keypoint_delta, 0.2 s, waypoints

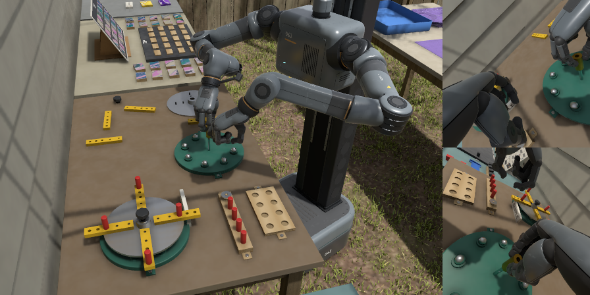R -41 757 1174, 0 100 -4, -34 -3 -94, 10, tips 17 32 123, 24 58 125, 6 60 124, -14 42 56. L 16 707 1003, 1 100 0, 100 -1 2, 12, tips 17 -26 108, 26 -66 109, 6 -44 75, -13 -40 67. Base. Camera 871, 0 58 81, 100 0 0

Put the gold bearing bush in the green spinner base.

R500506500496499490503500509t502515495i499491497m500494497r500500500 L500500500t500500500i501500500m500500500r500500500 B500500500
